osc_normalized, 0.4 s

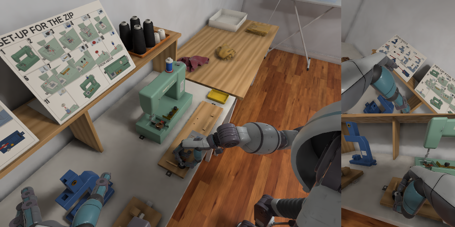R 459 196 25, -4 51 -86, 96 25 11, 4, tips 25 40 133, 27 73 136, 9 55 81. L 420 598 455, 87 -37 -32, -42 -90 -9, 119, tips 21 13 152, 30 -130 154, 6 -130 154. Base. Camera 160 566 850, 50 -48 -72, -68 -73 1

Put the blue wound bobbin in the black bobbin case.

[0.000, 0.001, -0.020, 0.000, 0.000, 0.000, 1.00, 0.000, 0.000, 0.000, 0.000, 0.000, 0.000, 0.000, 0.000, 0.000, 0.000, 0.000, 0.000, 0.000, 0.000, 0.000, -1.00, 0.000, 0.000, 0.000, 0.000, 0.000, 0.000, 0.000, 0.000, 0.000, 0.000, 0.000, 0.000]
